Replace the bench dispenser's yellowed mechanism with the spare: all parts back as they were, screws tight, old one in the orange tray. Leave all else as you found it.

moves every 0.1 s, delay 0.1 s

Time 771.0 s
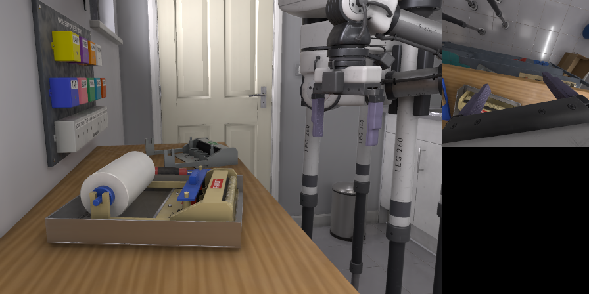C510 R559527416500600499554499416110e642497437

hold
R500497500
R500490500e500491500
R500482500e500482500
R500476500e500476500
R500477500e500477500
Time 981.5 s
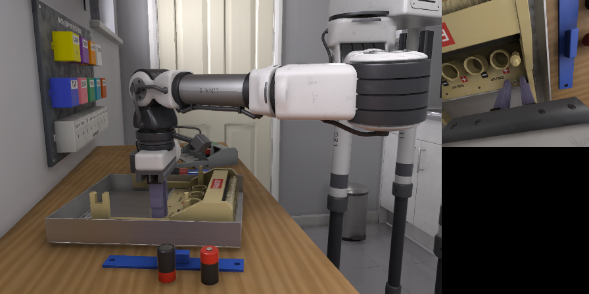C510 R474561408500600500493500400019e551503362

hold
hold
hold
R500500500500500500481
hold
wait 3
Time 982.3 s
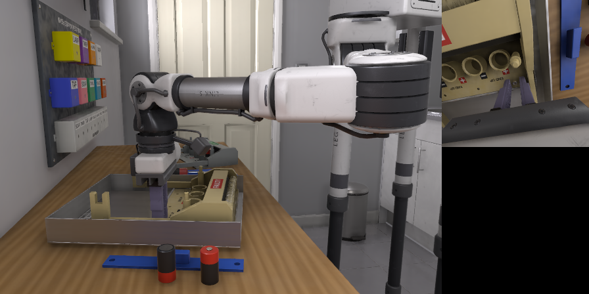C510 R474562408500600500493500400008e551503362

hold
hold
hold
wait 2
R500500499500475500500
R500500499500450500500
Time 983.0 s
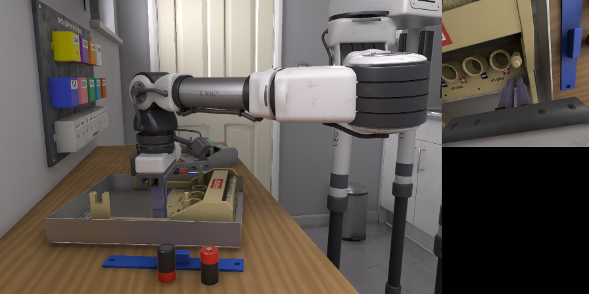C510 R474562408500600500495500400008e551503362

R500500499499437500500e500508501
R500500499499437499500
R500500499500436499500
R500500499500436499500e500507501
R500499499500436499500
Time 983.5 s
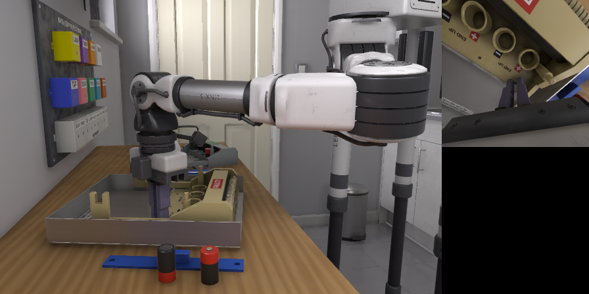C510 R474562409500600500586500448008e552507363

R500499499500436499500e500511502
R500499499499436500500
R500499498499436500500
R500499499500436499500e500510502
R500499499500436499500
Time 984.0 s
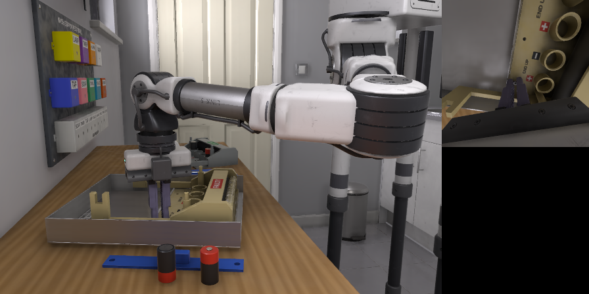C510 R474562409499600500584500554008e552512364

R500499499500436499500
R500499499499437499500e499501500
R500499499500437499500e499494499
R500498499500436499500
R500498499499436500500
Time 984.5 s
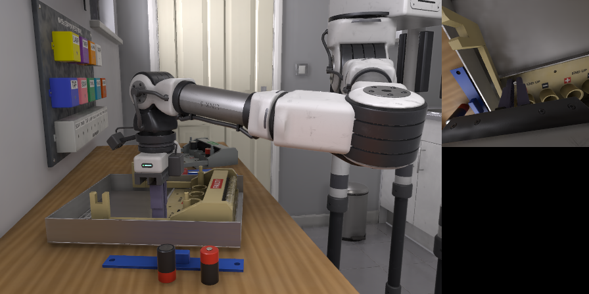C510 R474562408500600501489499599008e552513364

R500498499499437500500
R500498499500437499500e500495499
R500498499500437499500
R500498500500437499500
R500499500499437500500
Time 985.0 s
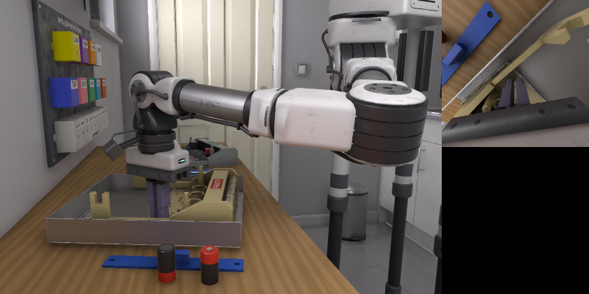C510 R474561408500600500406500534008e552513364

R500499500500436500500
R500500500500440499500
R500500500500461499500
hold
hold
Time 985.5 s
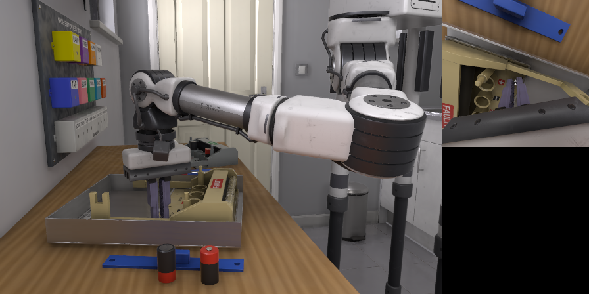C510 R474561408500600500415500448008e551517365

hold
R500496500
R500490500e498489498
R500481500e499478495
R500473500e499471494
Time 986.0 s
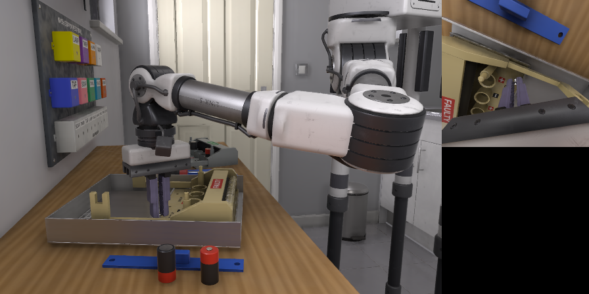C510 R474557408500600500415500448008e551512364

R501461501e497459495
R501453505500503500500
R502454518500512500500
R504466533500521500500e483459506
R504481546500529500500
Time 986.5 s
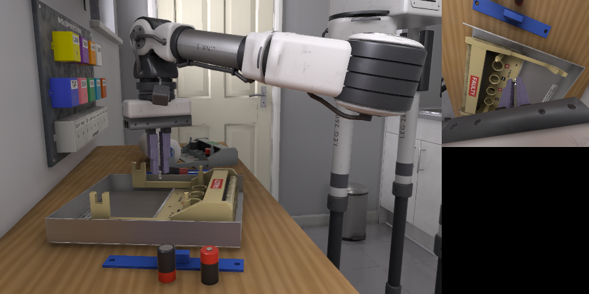C510 R474537415500600500408500462008e547493363

R505493552500533500500
R506499556501536499500
R506501556501536499500
R506500556501536500500
R506500555500535501500
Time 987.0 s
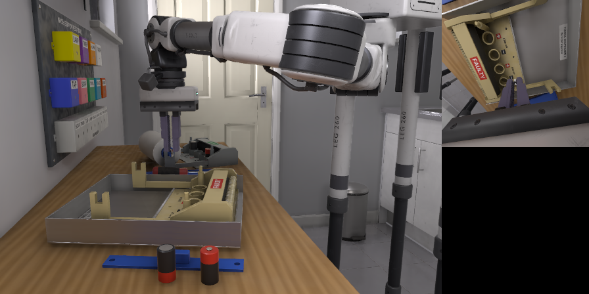C510 R477535443500600500402500522008e530489371

R505500555500535500500e460503527
R505500555500535500500
R505501555501536500500
R506502555501535500500
R506509552501533500500
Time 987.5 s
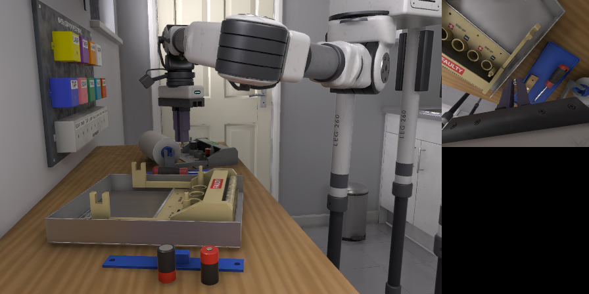C510 R479535471500600500434500575008e509489388

R505518547500530500500
R503530534501522500500
R502537521501513500500
R501537509501506500500e496522507
R501530503e499518503
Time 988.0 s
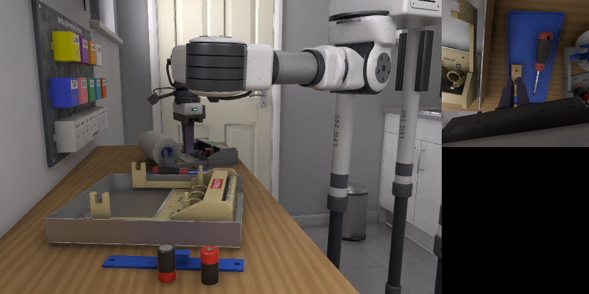C510 R480550487500600500463500593008e500496399

R500518500e501512500
hold
hold
hold
R500506500
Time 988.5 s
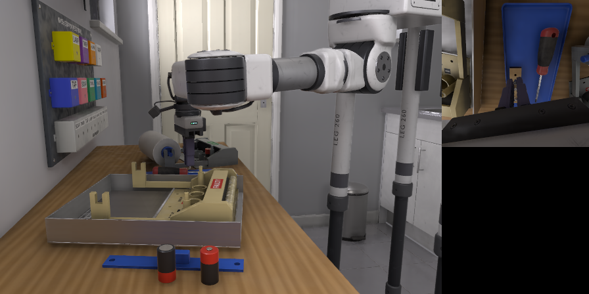C510 R480555487500600500463500593008e500499399

R500512500
R500515500
R500513499
R500510499
R500507500
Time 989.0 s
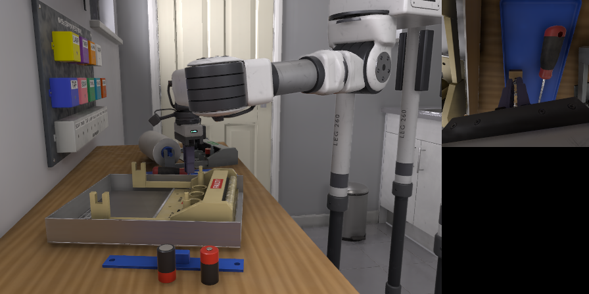C510 R480561487500600500463500593008e501502399

R500504500
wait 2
R500500500
hold
R500503500
R500505500
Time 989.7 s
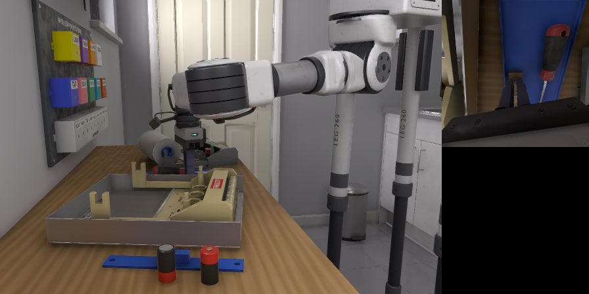C510 R480562487500600500463500593008e501503399

hold
hold
R500502500500500500511
hold
hold
R500501500
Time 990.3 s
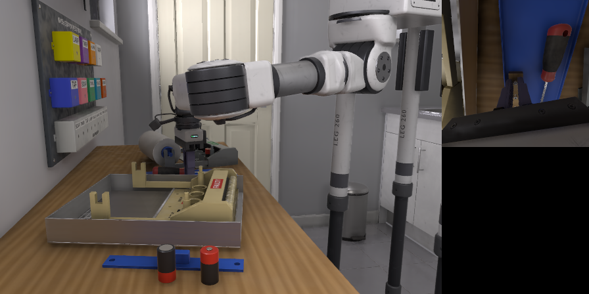C510 R480563487500600500463500593019e501503399

R500498500
R500492500
R500487500
R500490500
R500496500
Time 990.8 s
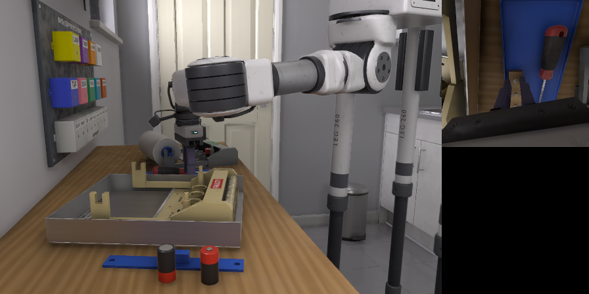C510 R480559487500600500463500593019e501501399

hold
hold
R500488500500500500518
R500475500
R500460499
R501452495499501500500
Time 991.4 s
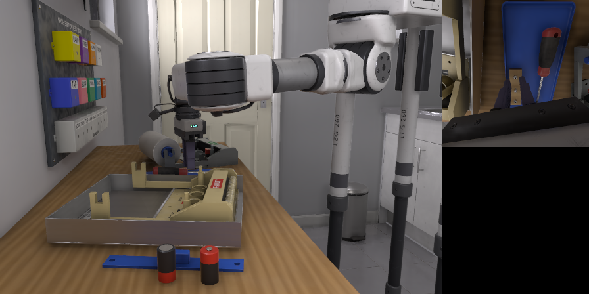C510 R480553487500600500463500593019e500497399

R502451484500504500500e508477489
R503458471500506500500e517486476
R505474457500509500500e528484466
R506487449500511500500e538482458
R507496445500512500500
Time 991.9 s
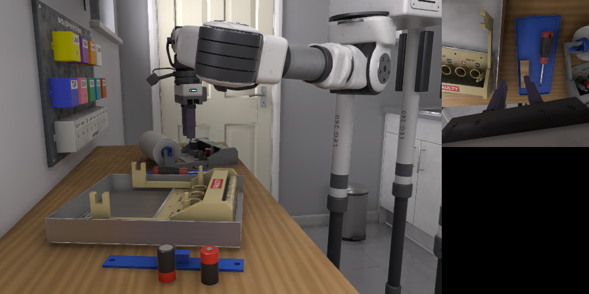C510 R482533474500600500473500596037e511486386

R507499444500512500500
R506501444500512500500
R506501445500512500500e550500467
R507503445500512500500e552493472
R507508447499511500500
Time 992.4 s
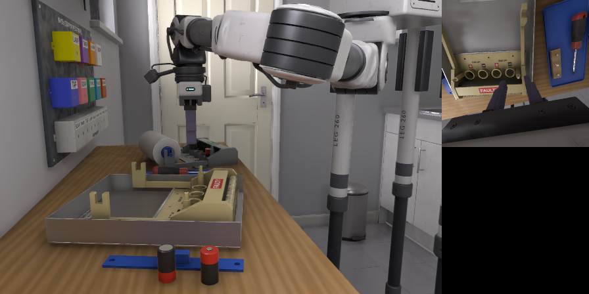C510 R486533445499600501494499600037e536487368

R505520456500509500500
R503530469500507500500
R502533483
R501529493499502500500
R500518499
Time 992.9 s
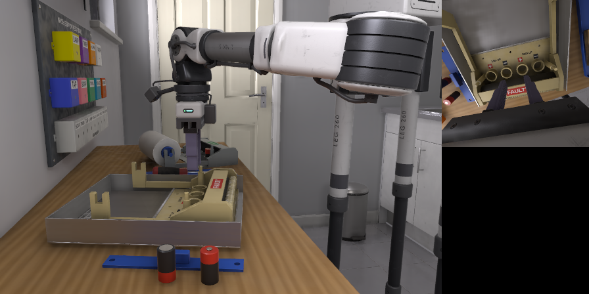C510 R488545428500600500506500600037e550494362

hold
hold
hold
R500508500
R499516500
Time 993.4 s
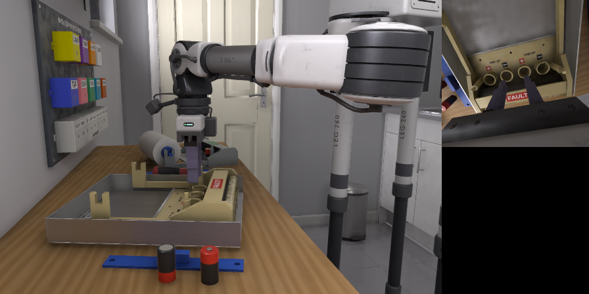C510 R488549428500600500507500600037e550495362

R499522500
R500521500
R501519500
R500515500
R500513501
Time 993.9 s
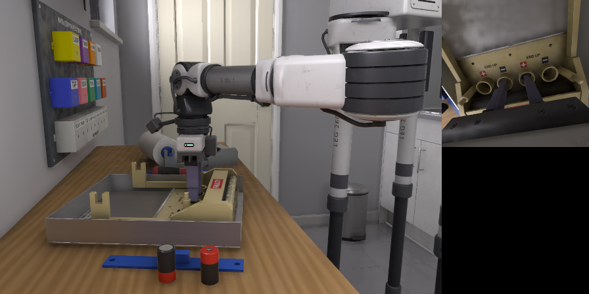C510 R488559428500600500507500600037e550500363

R500512501
R500508500
hold
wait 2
R500500500500500500463
hold
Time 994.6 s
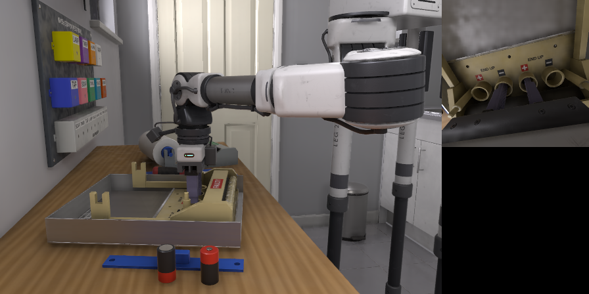C510 R488562428500600500507500600037e550502363

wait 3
R500500500
hold
hold
R500492500
R500484500e501496499
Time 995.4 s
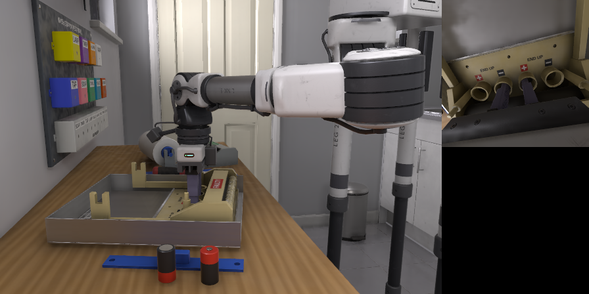C510 R488562428500600500507500600026e550501363

R500477500
R500473500
R500472500
R500472497
R501473485
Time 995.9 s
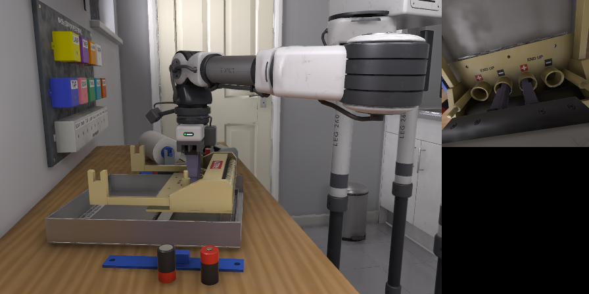C510 R488550428499600500507500600026e550496362

R501476469
R502484454
R503493447
R503497443e537504494
R503498443
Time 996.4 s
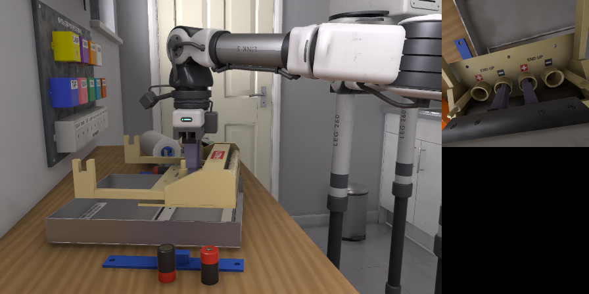C510 R490544406500600500507500600026e567494359

R503498442
R503497442499498500500
R503497442
R503497443
R503498442
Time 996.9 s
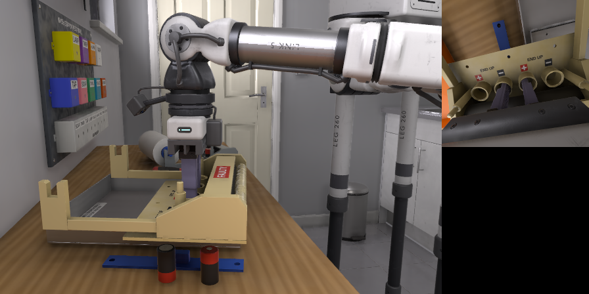C510 R492544376499600500506500600026e580495359

R502498442
R503497442
R503497443
R503497442
R502497442
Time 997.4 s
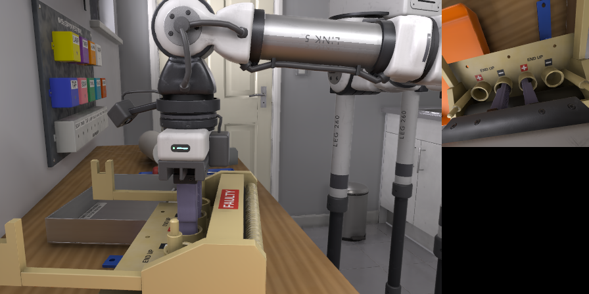C510 R494544347499600501506500600026e583494359

R502496442499499499500
R502496442
R502497442
R502497442499499500500
R502499443
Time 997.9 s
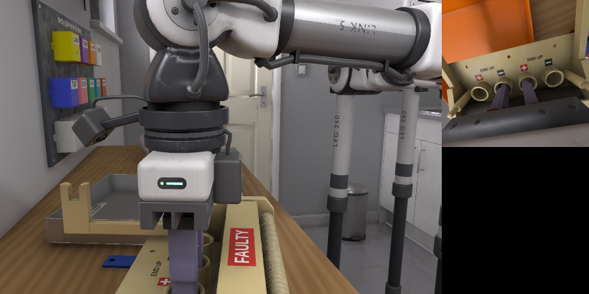C510 R496544317500600501505499600026e576493359

R501503447
R500517463
R499531482
R499537495
R499533500
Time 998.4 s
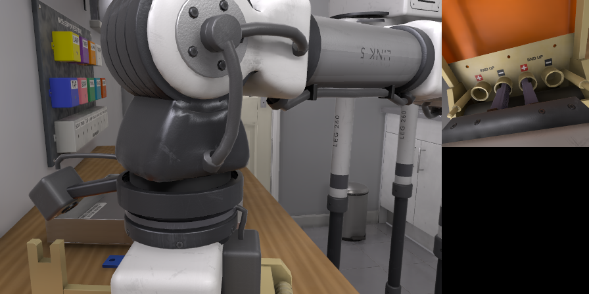C510 R497556301499600500505500600026e567498359

R499521501
R500512501
R500506501
R500505501
R500502500
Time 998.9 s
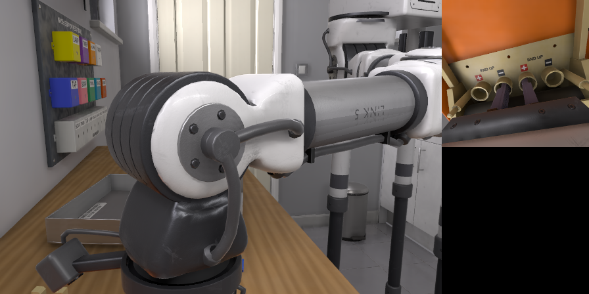C510 R497565301500600500505500600026e566502359

hold
hold
R500501500500500500511
hold
hold
hold
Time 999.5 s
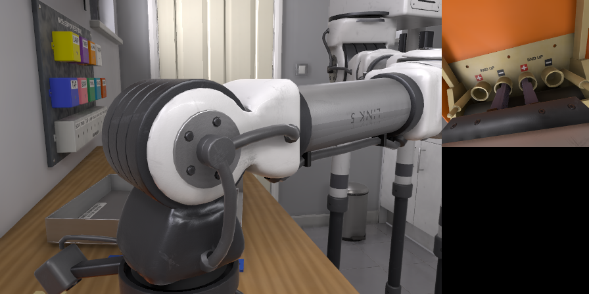C510 R497565301500600500505500600037e565502360

R500499501
R500492501
R500483500
R500475499
R500472500
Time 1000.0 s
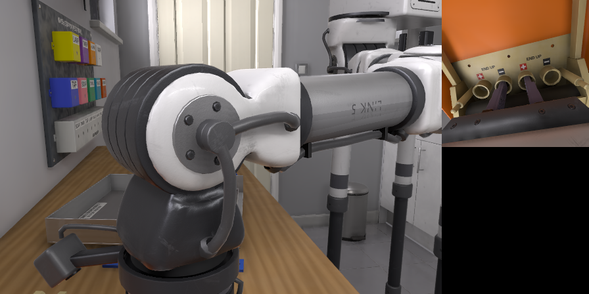C510 R497561301500600500505500600037e566499359

R500474500e501490500
R500478500e501494501
R500487500e500495500
Re501496499
hold
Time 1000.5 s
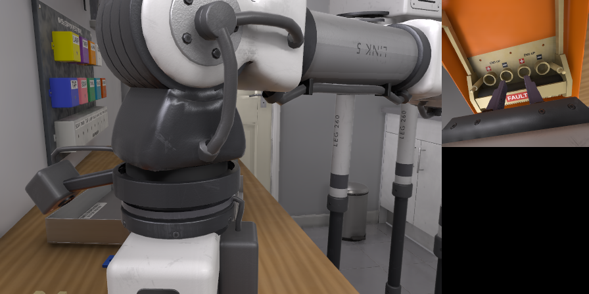C510 R497550301500600500505500600037e566495359

hold
R500487500
R500474502
R499461511500499500500
R499459523500498500500
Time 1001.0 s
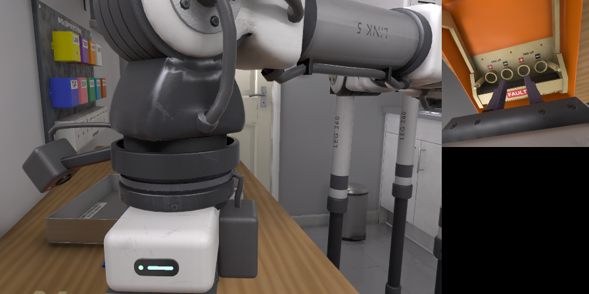C510 R497544302500600500505500600037e567491359

R499469539500498500500
R499484551500497500500
R499495558501497500500e527503499
R499499559501497500500e521506499
R498500560501497500500
